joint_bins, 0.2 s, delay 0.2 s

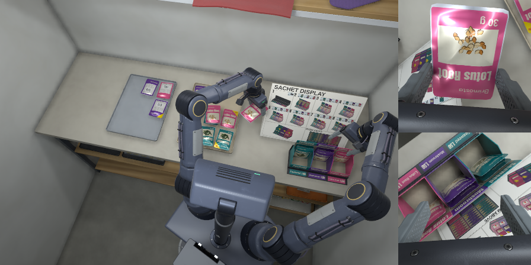R joints 5 38 10 59 -9 90 12, 552 -220 239, -11 29 -95, 14 95 27, 89. L joints 4 33 14 79 -17 65 -6, 552 170 190, 9 -22 -97, 35 92 -17, 79. Torso joints 533. Base. Camera -139 -43 1305, 34 30 -89, 57 -82 -5

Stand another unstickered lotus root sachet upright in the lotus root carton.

128 129 127 134 157 132 175 207 122 122 141 144 129 111 111 172 128 128 128 128
